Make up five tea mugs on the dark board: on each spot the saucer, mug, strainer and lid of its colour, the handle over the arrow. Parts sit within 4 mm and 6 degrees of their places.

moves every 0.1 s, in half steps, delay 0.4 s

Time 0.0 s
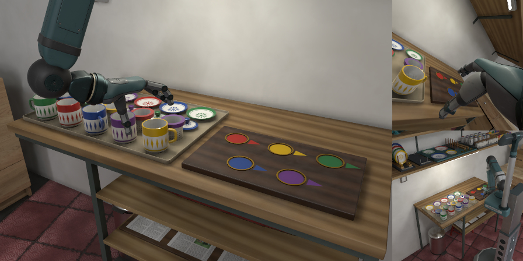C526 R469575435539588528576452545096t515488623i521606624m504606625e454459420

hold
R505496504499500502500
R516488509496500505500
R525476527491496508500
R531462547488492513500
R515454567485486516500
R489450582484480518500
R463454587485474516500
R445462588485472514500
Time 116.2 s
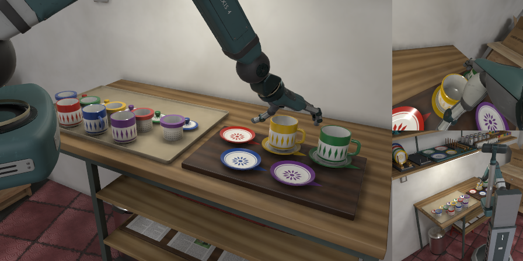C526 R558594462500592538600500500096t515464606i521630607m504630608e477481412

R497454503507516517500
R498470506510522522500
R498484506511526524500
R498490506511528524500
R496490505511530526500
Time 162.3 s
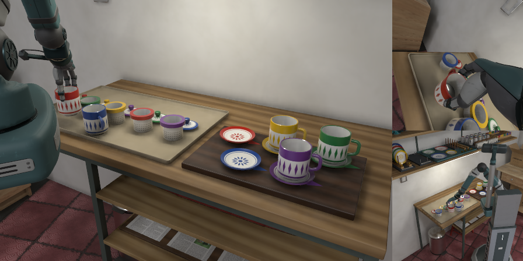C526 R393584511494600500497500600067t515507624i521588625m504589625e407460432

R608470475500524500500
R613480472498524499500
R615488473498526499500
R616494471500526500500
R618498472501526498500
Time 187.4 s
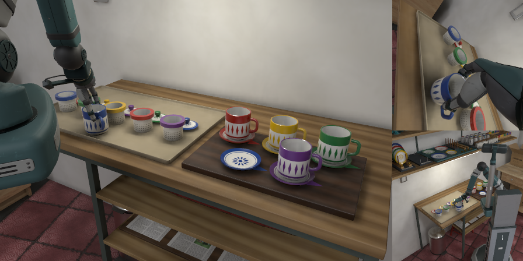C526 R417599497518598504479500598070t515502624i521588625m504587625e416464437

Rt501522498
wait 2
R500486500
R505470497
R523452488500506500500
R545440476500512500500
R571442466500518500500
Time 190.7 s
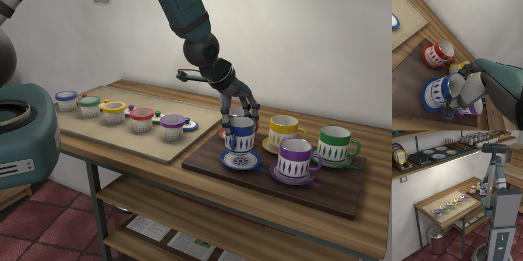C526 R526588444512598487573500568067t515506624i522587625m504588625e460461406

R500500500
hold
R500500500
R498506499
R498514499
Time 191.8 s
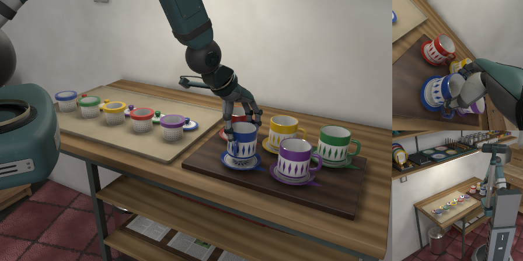C526 R527592443513598486573500568067t515506624i522587625m504588625e463464407

hold
Rt500511500i499492500m501496500
Rt501500500i500500501m500499500
Rt500498500i500502500m500502500
Rt500496500i500504500m500504500
Rt500490500i500510500m500511500
Rt500480496i500521496m500522497
Rt500475492i500529488m500528491
Rt501473487i499526485m500530484
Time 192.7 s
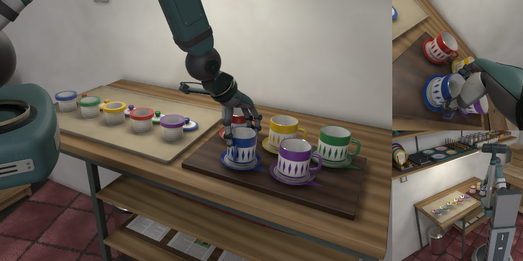C526 R527594443513598486573500568072t516503624i522590626m504590625e464465408

Rt499477485
Rt499487489i500512490m500512490
Rt499495494
Rt500498497
hold
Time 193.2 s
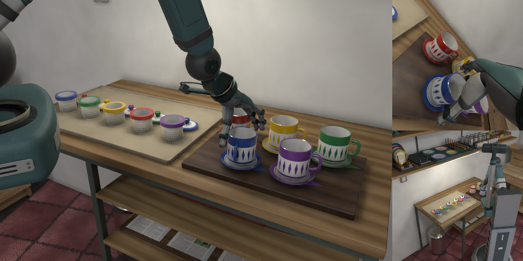C526 R527594443513598486573500568096t516470613i521623612m504625612e464465407

hold
R500494500
R500482500
R498466499497498501500
R499450497492494504500
R499452496486488506500
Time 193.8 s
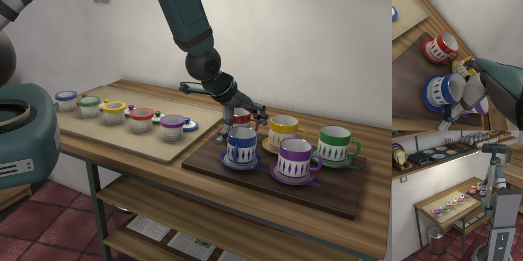C526 R527594443513598486573500568096t515464606i521629607m504630608e464464407

R500468494481480509500
R500482494476476511500
R500486494475474513500
R500488492477474514500
R502488492479474514500
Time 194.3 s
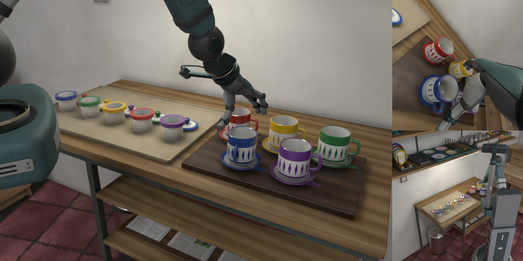C526 R526584442511597478567509574096t515464606i521630607m504630608e458459404

R502488494479474514500
R502488494479472514500
R502490494481472515500
R504490495483472516500
R503490497483472516500
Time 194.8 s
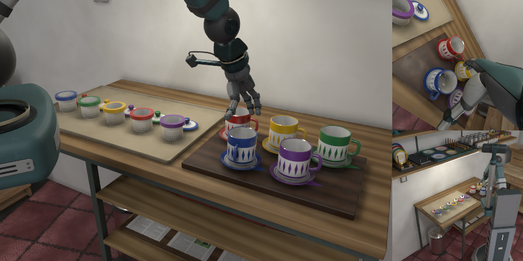C526 R526580440507591460545533583096t515464606i521630607m504630608e459459405

R503490497484470518500
R503492497484472518500
R503492497486472517500
R503494497489474515500
R503494497491478514500
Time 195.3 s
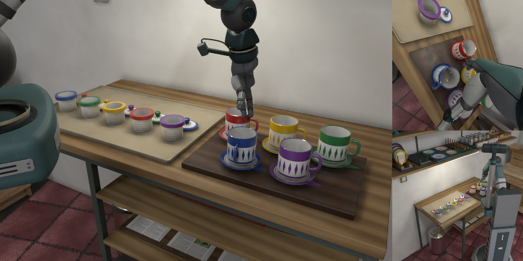C526 R527578438507585447516551584096t515464606i521630607m504630608e462463407

R503498499495486511500
R501498498496492505500
hold
hold
R500500500500500500500
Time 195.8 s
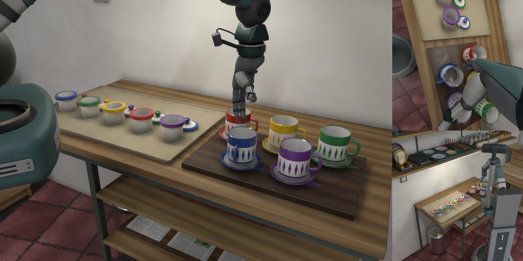C526 R528576437508580441491560580096t515464606i521630607m504630608e466467409

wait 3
Rt503505506i504500501m501497504
Rt504512510
Ri503500501m500497504
Rt503512508i501501500m500497504
Rt500520510m500497504
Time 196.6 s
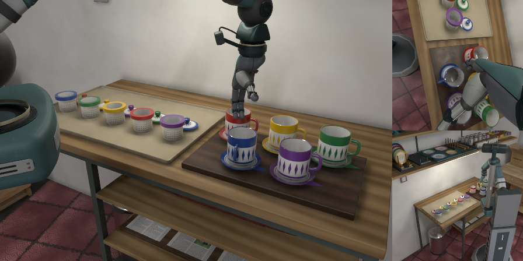C526 R528576437508580441490560579096t516464607i522630607m504630609e466467409

Rt498520509i500502500
Rt496521507i500502499m500500502
Rt495522505i500502499m500502501
Rt496522503i500503497
Rt498520502i500503498m500503500
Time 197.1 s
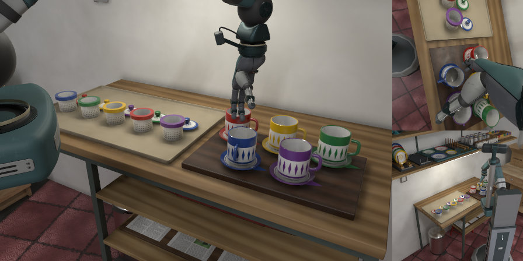C526 R528576437508580441490560579096t519488623i525631607m504625615e466467409

Rt498513501m500503500
Rt498505500m500504499
R500502500i500502499m500504499
R500512500t499501500m500504499
R500528500t500499500i500502498m500503499
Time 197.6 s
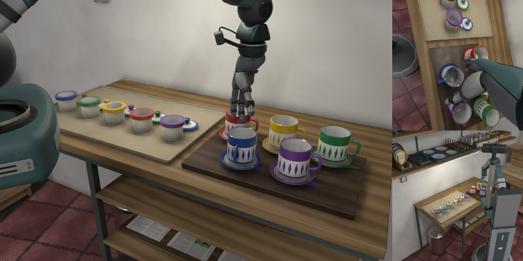C526 R528576437508580441490560579096t513516628i525635605m504629616e466467409

R500548500t500499500i500502498m500503499
R501564498t501500500m500503499
R501568496t500499500m500503499
R502560494500500500500m500503499
R499538496m500503499
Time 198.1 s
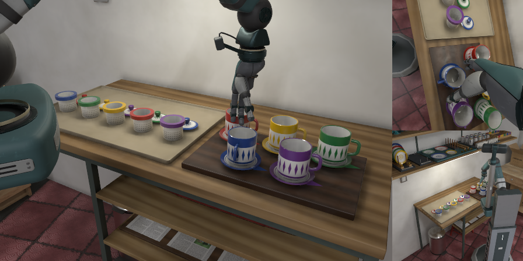C526 R528581437508580440490560579096t512517628i525638603m504634614e468469410

R499518497m500503499
R500508500t500501500m500503498
R500504500m500503498
Rm500503498
hold
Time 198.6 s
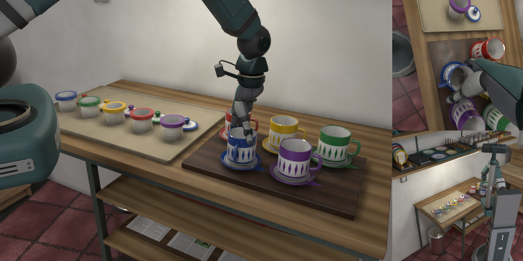C526 R528594436508580440490560579096t512517628i526639602m504639613e473475413

Rm500502499
Rm500502499
Rt505496500i499497504m500492506
Rt503497500m500491507
Rt500496500m500490507
Rt498512500i499493506m500491506
Rt500522499i499492507m500493504
Rt501522498i499493506m500494503
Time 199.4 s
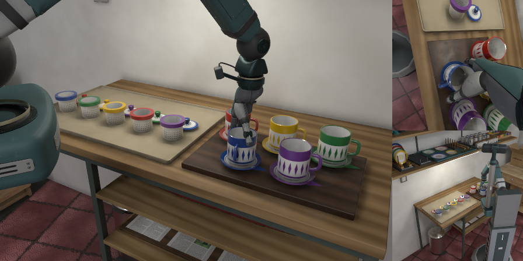C526 R528594436508580440490560579096t515515628i525637604m504638614e473476413

Rt503521496i499494504m499495502
Rt502521496i499492506m499493503
Rt503521495i499492506m500492504
Rt501521494m500490505
Rt500521494m501490505
